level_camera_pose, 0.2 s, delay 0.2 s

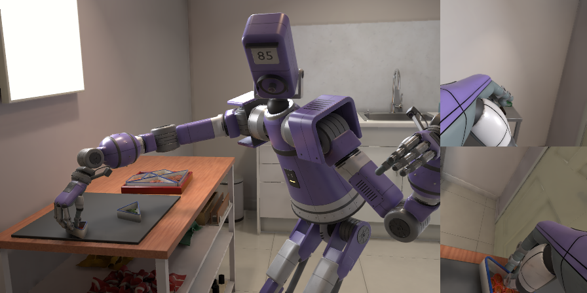R -478 506 1312, 0 100 1, -56 1 -83, 2, tips 15 36 124, 21 54 126, 4 53 126, -13 51 121. L 339 227 884, -83 54 -14, 11 41 91, 96, tips 15 12 123, 21 -106 124, 4 -106 125, -13 -107 122. Base. Camera 550, -1 20 98, 100 3 0
R381626578500600501444501417002t500500500i500500500m500500500r500500500 L585557471417554486511541591096t500500500i500500500m500500500r500500500 B500500500

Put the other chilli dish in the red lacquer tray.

R381625578500600501444501417000t502520492i499490495m501495497r501497499
